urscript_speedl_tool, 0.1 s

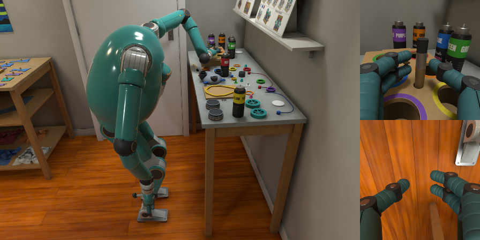R -207 1121 943, -1 100 -1, -3 1 100, 30, tips 0 -24 145, 12 23 147, -12 23 147. L 219 512 1849, 35 -1 94, 94 -1 -35, 25, tips 0 22 145, 12 -21 147, -12 -20 146. Base. Camera 1435, -2 51 86, 100 4 0

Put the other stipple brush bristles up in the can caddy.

speedl(in_tool([0.000, 0.000, 0.000, 0.00, 0.00, 0.00]), a=5) # right
rq_move(196) # right
set_thumb([0.000, 0.000, 0.000]) # right
set_index([0.000, 0.000, 0.000]) # right
set_middle([0.000, 0.000, 0.000]) # right
speedl(in_tool([0.089, 0.001, 0.001, 0.00, 0.00, 0.00]), a=5) # left
rq_move(204) # left
set_thumb([0.000, 0.000, 0.000]) # left
set_index([0.000, 0.000, 0.000]) # left
set_middle([0.000, 0.000, 0.000]) # left
set_base([0.000, 0.000, 0.00])
